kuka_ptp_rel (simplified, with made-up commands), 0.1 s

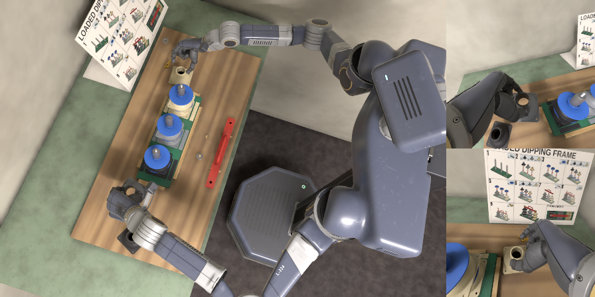R joints 55 57 -82 76 51 -42 51, 635 -245 101, 17 47 -87, 94 -34 0, 35, tips 15 12 124, 15 82 126, 6 43 74, -10 40 66, -22 39 60. L joints 61 86 -96 77 102 -38 23, 611 271 206, 4 -50 -87, -100 -8 0, 18, tips 15 -23 124, 15 -69 125, 6 -43 67, -10 -41 60, -21 -40 54. Torso joints 675. Base. Camera 378 457 1343, 1 -34 -94, -95 -30 10

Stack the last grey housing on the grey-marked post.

R: PTP_REL {A1 -0.01, A2 -0.01, A3 -0.05, A4 -0.07, A5 0.02, A6 0.08, A7 -0.02}
R: GRIP(35.3)
L: PTP_REL {A1 -0.43, A2 3.29, A3 0.32, A4 2.14, A5 -1.42, A6 -0.28, A7 5.85}
L: GRIP(3.5)
L: SET_middle({middle_x 0.0, middle_y 0.0, middle_z -1.8})
L: SET_ring({ring_x 0.1, ring_y -0.9, ring_z -1.6})
L: SET_little({little_x -0.5, little_y -1.0, little_z -1.1})
